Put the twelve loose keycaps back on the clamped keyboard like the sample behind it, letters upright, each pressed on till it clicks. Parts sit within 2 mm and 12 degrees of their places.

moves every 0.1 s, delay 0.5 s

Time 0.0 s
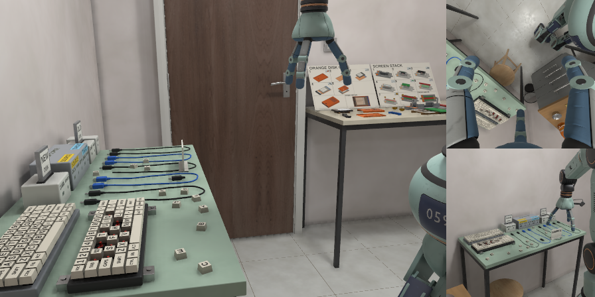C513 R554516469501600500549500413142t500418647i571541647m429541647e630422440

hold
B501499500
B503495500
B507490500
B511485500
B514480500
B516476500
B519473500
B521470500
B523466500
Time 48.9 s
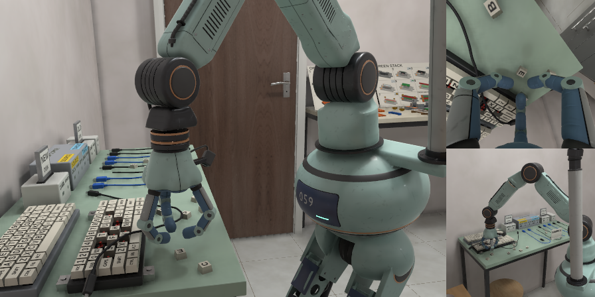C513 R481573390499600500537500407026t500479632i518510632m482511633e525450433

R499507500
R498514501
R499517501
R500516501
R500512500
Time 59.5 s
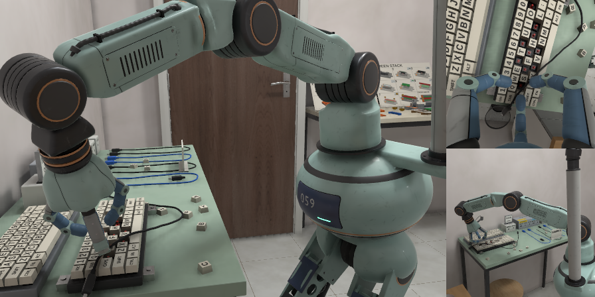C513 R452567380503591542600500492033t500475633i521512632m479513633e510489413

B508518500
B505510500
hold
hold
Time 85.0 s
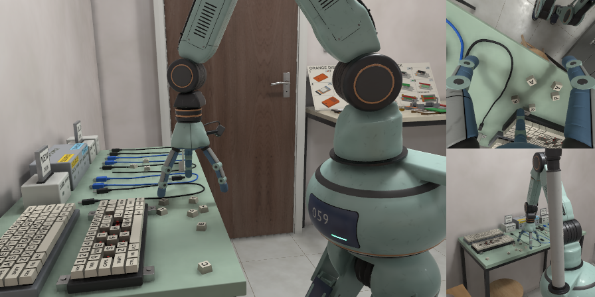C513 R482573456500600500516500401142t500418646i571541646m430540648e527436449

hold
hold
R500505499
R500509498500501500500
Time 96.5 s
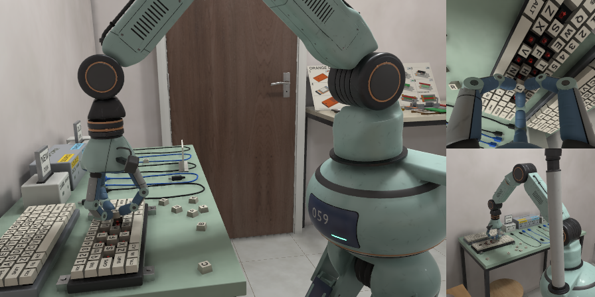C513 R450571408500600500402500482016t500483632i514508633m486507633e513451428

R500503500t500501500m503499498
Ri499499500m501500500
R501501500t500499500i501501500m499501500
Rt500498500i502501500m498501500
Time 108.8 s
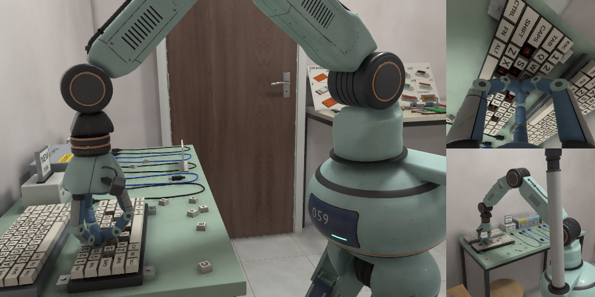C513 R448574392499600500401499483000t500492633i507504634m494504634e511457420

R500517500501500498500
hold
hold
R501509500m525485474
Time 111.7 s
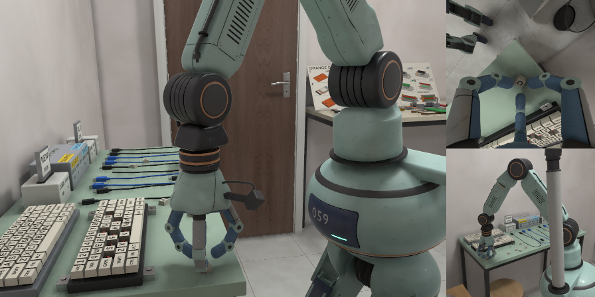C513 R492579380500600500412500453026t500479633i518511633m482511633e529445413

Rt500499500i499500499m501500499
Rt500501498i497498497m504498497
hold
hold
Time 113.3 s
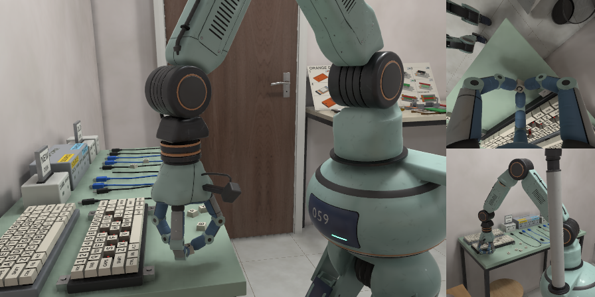C513 R483574383500600500408500461016t500484632i514507632m486508632e527445416

R492502503500502501500
R497501501
hold
hold
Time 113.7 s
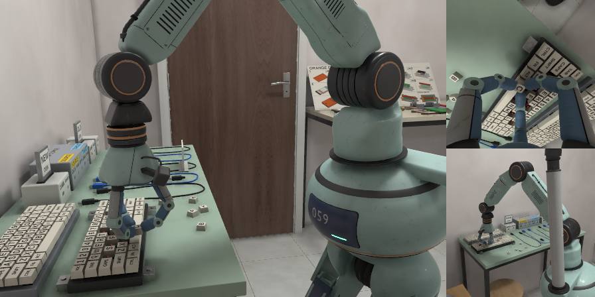C513 R462570390500600500402500479016t500484632i514507632m486508632e519449420

hold
R500503500500501500500
R500506500
R500508500
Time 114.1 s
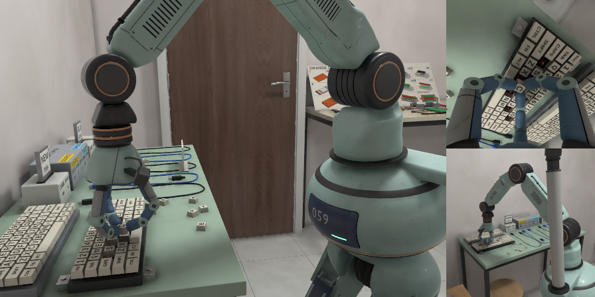C513 R457571392500600500401500483016t500484632i514507632m486508632e517451421

R500508500
R500506500
R500503500t500501500i497499499m502499499
Rt500501500i499500500m501500500
R500501500t500499500i501501500m499501500
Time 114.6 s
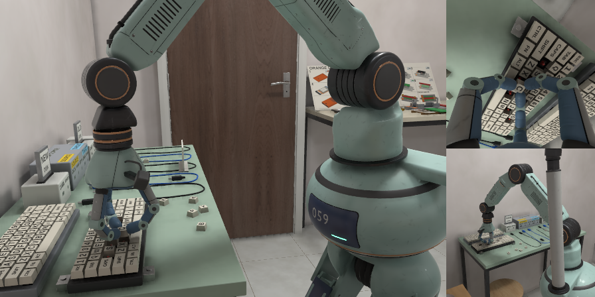C513 R458573392500600500401500484016t500484632i514507632m486508632e516451420

Rt500498500i502501500m498501500
hold
hold
hold
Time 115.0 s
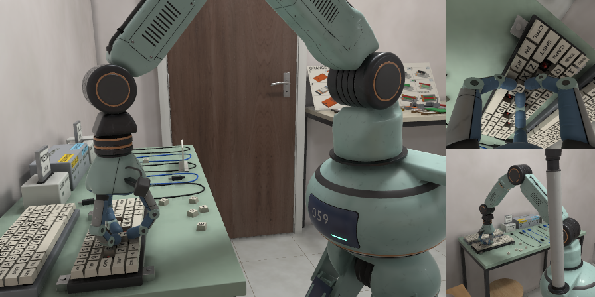C513 R457575392500600500401500484016t500484632i514508633m486508632e515453420

hold
hold
hold
R502498500t500505500i496498500m504498500
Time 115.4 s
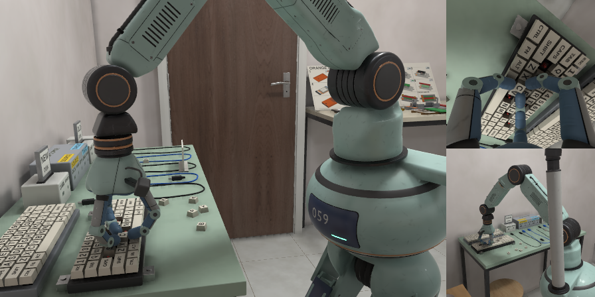C513 R458575392500600500401500484019t500482632i515508632m485508632e515453420

R503496500
R502496500i495498500m504498500
Rt500504501i495498500m504498500
Ri496498500m504498500
Rt500504500i496497500m504498500
R500501500t500505500i496497500m504498500
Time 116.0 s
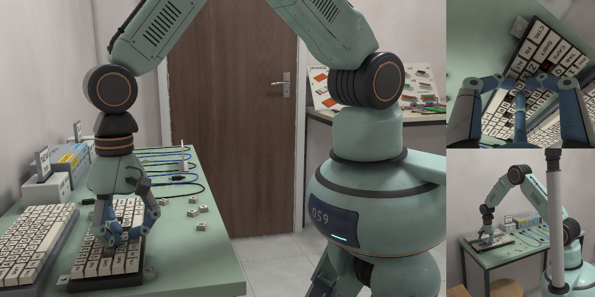C513 R458574392500600500401500484016t500484632i514508633m486508632e515452420

R500502500t500505500i496497500m504498500
R500505500t500505500i496498500m504498500
R500507500t500503498i495497497m504497497
R500511500t500506495i491495493m509495493
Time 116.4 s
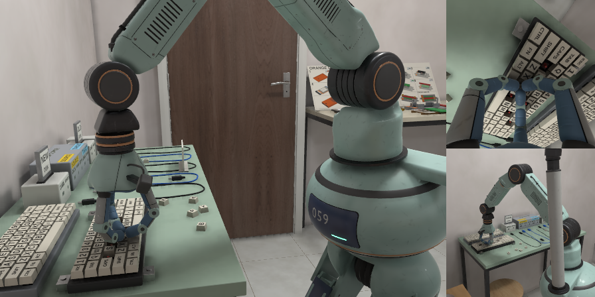C513 R458574392500600500401500484005t500489633i509505633m491505632e516452420

R500515500t500514488i481489482m518489482
R500516500t500521482i474485471m525485472
R500517501t500520484i474485472m525485473
R500517501i474485473m525485474
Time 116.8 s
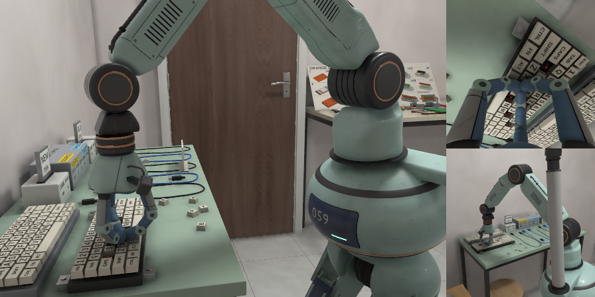C513 R458574392499600500401499484000t500493634i507504634m493504634e516452420

hold
hold
R501510501t500517487i477487477m522487478
R502503502501501498500t500505495i489494490m510494491
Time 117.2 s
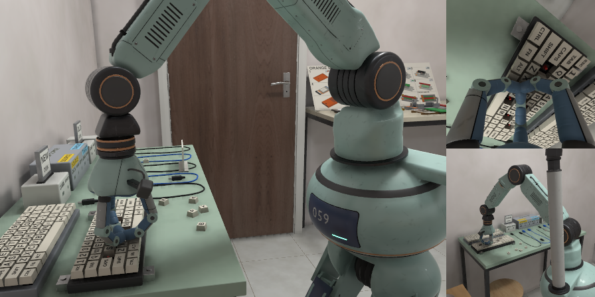C513 R458575392499600499401499484000t500494630i506503630m495503630e515453419

R510493509501503499500t500490502i506504500m493503500
R521484517500506499500t500484503i513508502m487507502
R532484526500510500500i512508502
R540494532500512500500t500493501
R542503534500513499500
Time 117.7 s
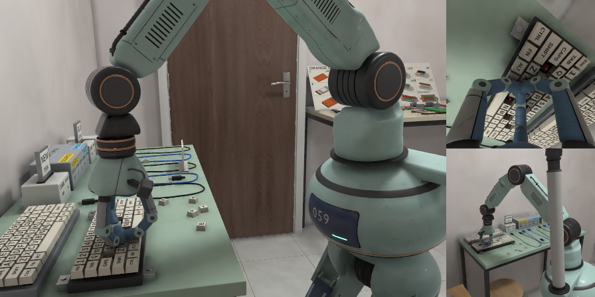C513 R458575392499600500401499484000t500494630i506503631m495504630e515453420

R540507533501513499500
R534509528501511499500
R528509522500508500500
R519507515500506500500
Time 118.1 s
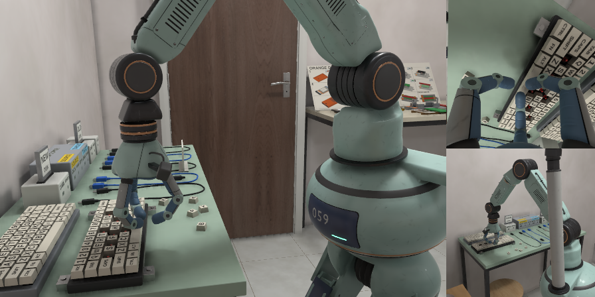C513 R469570400499600500400499495023t500479633i516510632m484509632e521445424

R511504509
R505502504
hold
R500501500500501500500
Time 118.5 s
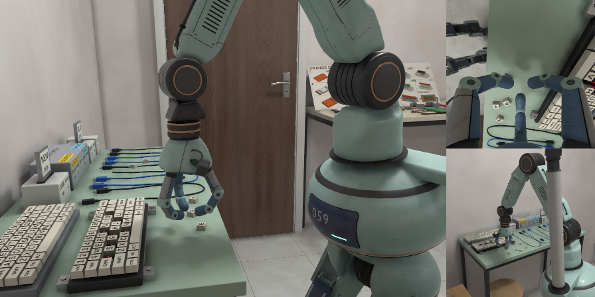C513 R485573413500600500401500512026t500479633i518511633m482510633e529438429

hold
hold
R500500500
hold
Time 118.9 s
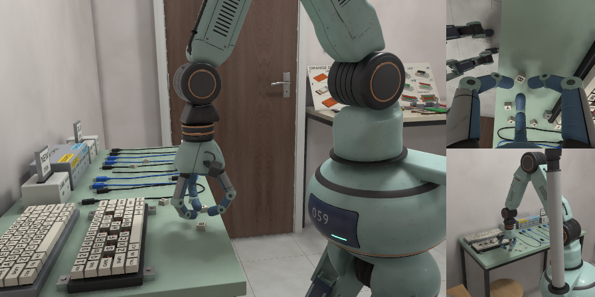C513 R490575416500600500401500516026t500479633i518511633m482510633e530437431

hold
R500505500
R500511500501499499500
R499513500
R499512500500500500500
R500509500
R501506500t500506500i496497500m504498500
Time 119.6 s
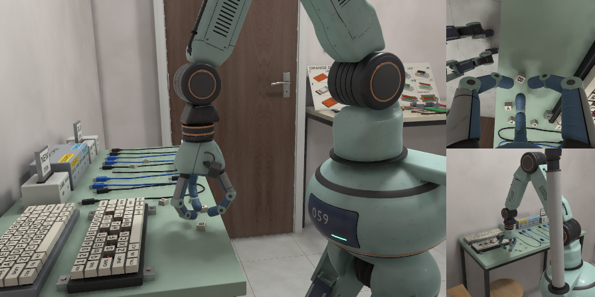C513 R490575416500600500401500517026t500479633i518511633m482510633e530437431

R500503500
R500502500t500505500i496497500m504498500
Rt500504500i495498500m504497500
Rt500504500i498499500m504497500
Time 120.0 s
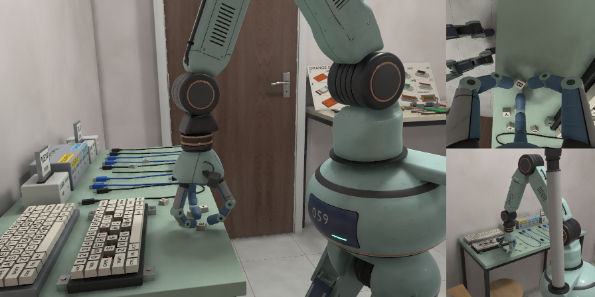C513 R489580416501600500401500516026t500479633i518511633m482510633e526440429

Rt500500499i498499498m502499498
Rt500500498i496498497m503498497
Ri497499497m503499497
Ri497499498
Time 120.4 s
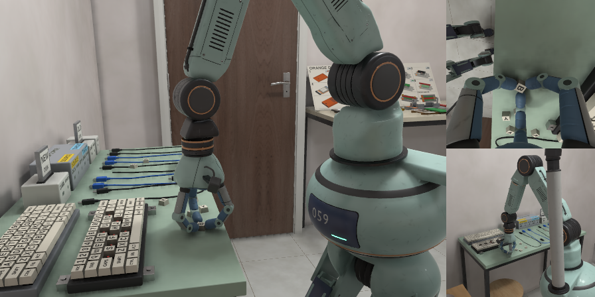C513 R490582416500600500401500517017t500485633i515508633m485509633e525441429

R500499500
R497493499500499500500m502499499
R492486496500497500500
R478481490500493500500
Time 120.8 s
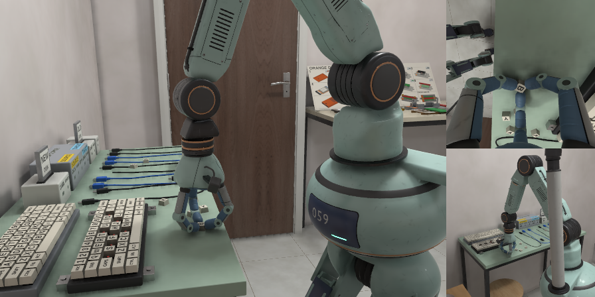C513 R490582416500600500401500517016t500485632i514508633m486508633e525441429

R464480483500489500500
R453483478500486500500
R450486476500485500500
R455492478500487500500
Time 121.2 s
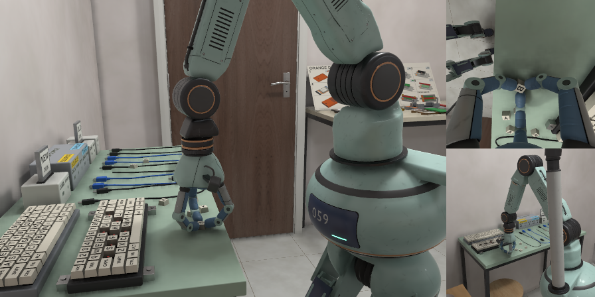C513 R489580416500600500401500516016t500485632i514508632m486508632e526440429

R464497482500489501500
R474501488499492501500
R484502493499495501500m503499498
R492501497i497498498
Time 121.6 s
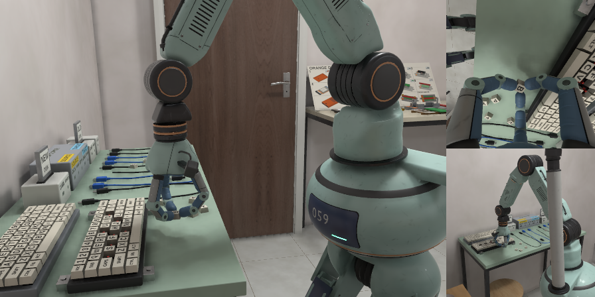C513 R475572410500600500400500501016t500485632i514508632m486508632e525441428

R498501499
hold
R500500500t500501500
hold
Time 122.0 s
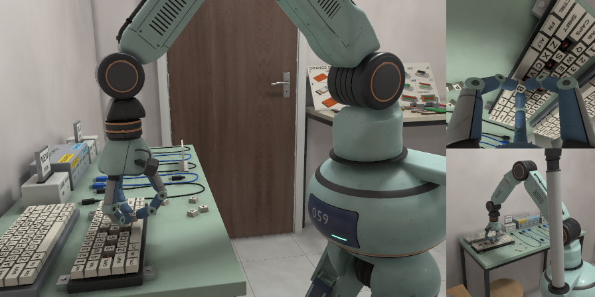C513 R459571403501600500401501484016t500485632i514508632m486508632e517448425

hold
R500503500500501500500
R500506499
R499508499500501500500
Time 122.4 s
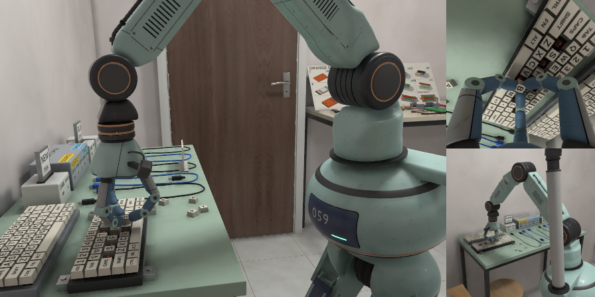C513 R457571402500600500402500482016t500485632i514507632m486508632e516449425

R499508500
R500506500
R501503500i498499499m502499499
Rt500501500i499500500m501500500
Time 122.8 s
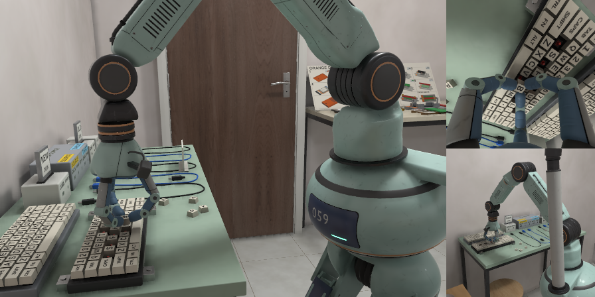C513 R457571402500600500401500483016t500485632i514507632m486508632e516449425

Rt500499500i501501500m499501500
Rt500497500i502501500m498501500
hold
hold
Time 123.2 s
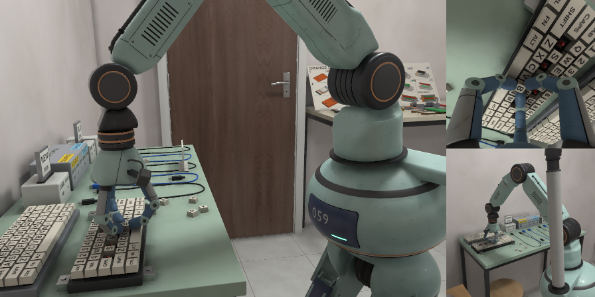C513 R456574402500600500401500484016t500485632i514507632m486508632e515451424

hold
Ri500501500
Rt500499500
Rm500501500
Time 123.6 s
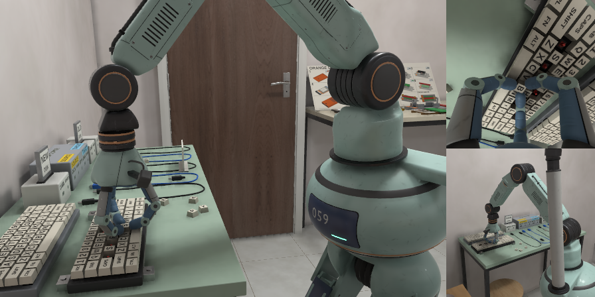C513 R457575402500600500401500484018t500484632i515508632m485508632e515451424

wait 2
R500498500t500505500i496498500m504497500
R501496500m504497500
Ri496498500m504497500
Rt500504500i496497500m504498500
Rt500504500i496497500m504498500
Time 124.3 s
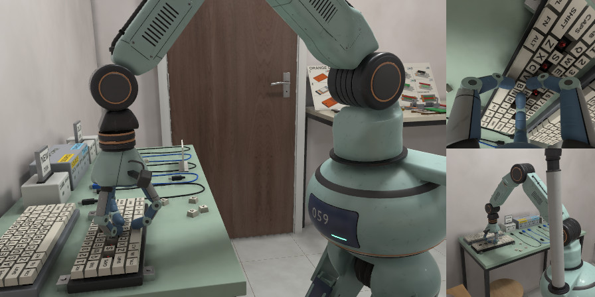C513 R457575402500600500401500484022t500481632i516509633m484510632e515451424

Rt500504500i496497500m504498500
Rt500504500i495498500m504497500
R500502500t500504500i495498500m504497500
R500504500t500504501i495498500m505497500
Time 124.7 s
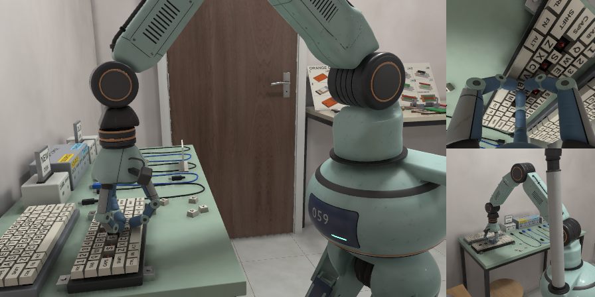C513 R457574402500600500401500484012t500486632i512507633m488507633e515451424

R500504500500501500500t500503500i498499499m502499499
R501504500500505499500t500503498i496498497m504498497
R501505500500509499500t500510492i486492488m514492488
R500509501500507500500t500517486i477486477m523487477
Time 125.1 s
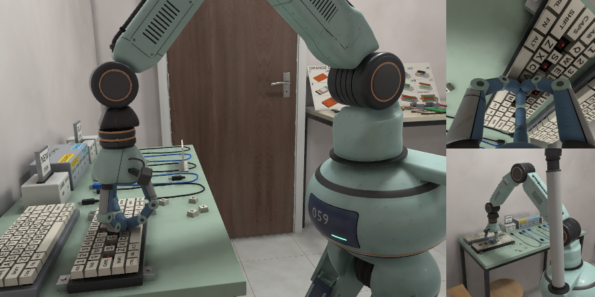C513 R457574402500600500401500484002t500491632i508504633m492504633e515451424

R500514501t500521481i473484469m527485469
R501516500t500519483i475485471m526485471
R501517500t500519484i475485473m526485473
R501518500
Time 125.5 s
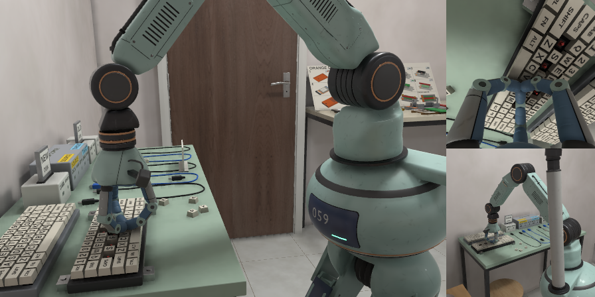C513 R457574402500600500401500489000t500493633i506504633m493504633e515451424

hold
hold
R501510500t500516487i478486477m523487477
R503501502501501498500t500504495i490494490m511494490
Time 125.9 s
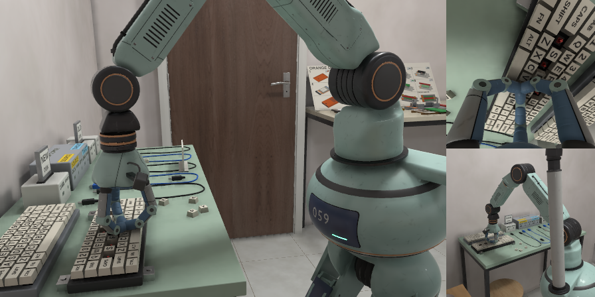C513 R457575402499600499400499493000t500494630i505504631m494503631e514452424

R510492511501507499500t500490500i507503499m494504499
R519483523500515500500t500485502i514507501m488508501
R528485534500522500500m488508502
R534494540500526499500i509505503
R535503542500528499500
R533507541500527500500
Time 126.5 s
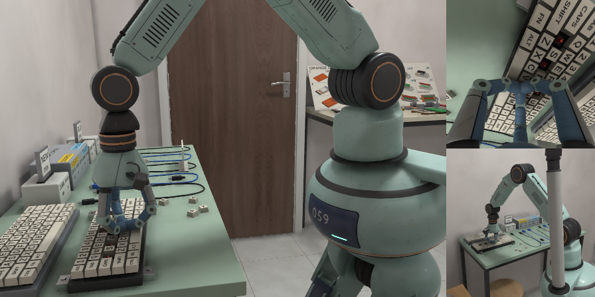C513 R457575402500600500400500494000t500494631i505503631m494503631e515451424

R529509535501523500500
R524509528501518499500
R516507519500513499500
R510505512500508500500
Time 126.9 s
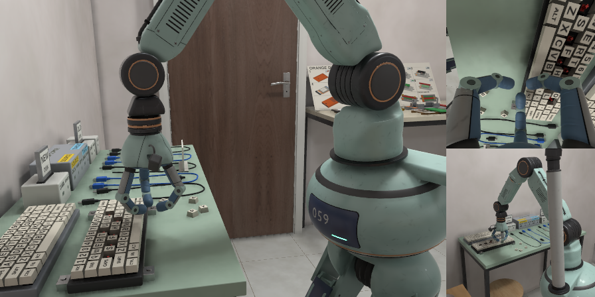C513 R468570415500600500403500523024t500480632i517510632m483510632e523442431

R505503506
R502501502
hold
R500500500
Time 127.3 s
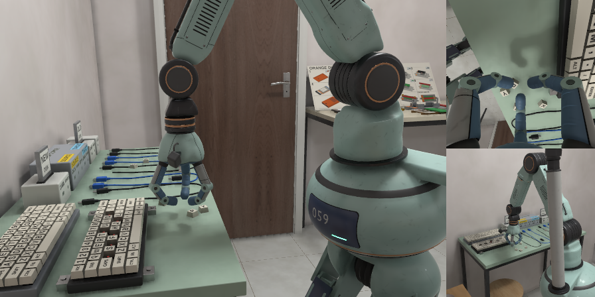C513 R482574430500600500416500555026t500479633i518510633m482511632e527437437

hold
hold
R499506500
R499511500
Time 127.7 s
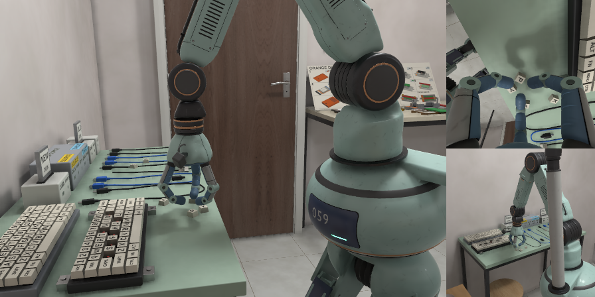C513 R484575433500600500421500561026t500479633i518510633m482511632e527437438

R500513501
R500512500
R500509500
R500505500t500505500i495498500m504498500
R500503500
